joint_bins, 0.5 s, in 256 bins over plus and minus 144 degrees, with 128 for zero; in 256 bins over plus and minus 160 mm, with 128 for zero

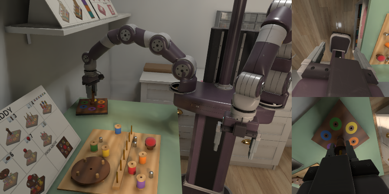R joints 89 51 15 62 0 51 7, 71 -708 870, 0 0 -100, -100 10 0, 35. L joints -21 17 20 102 0 41 21, 410 55 955, 0 0 -100, 0 -100 0, 94. Torso joints 682. Base. Camera 1037 -24 1377, -86 -31 -41, -36 93 4

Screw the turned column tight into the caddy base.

128 128 128 128 128 128 181 68 128 128 128 128 128 128 128 255 128 128 128 128
